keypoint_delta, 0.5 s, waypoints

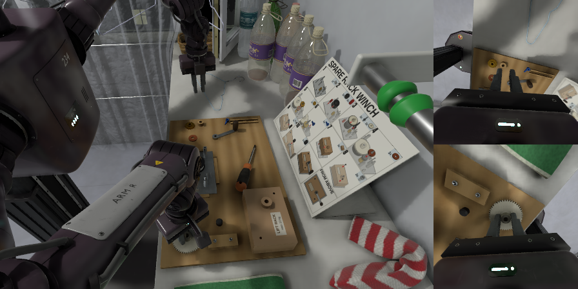R -74 592 252, 0 100 0, -77 -1 -64, 23. L -62 471 728, 0 100 0, 96 0 26, 16. Base. Camera 626, 0 72 69, 100 0 0

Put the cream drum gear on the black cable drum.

R500491501482500484518500514 B500500500
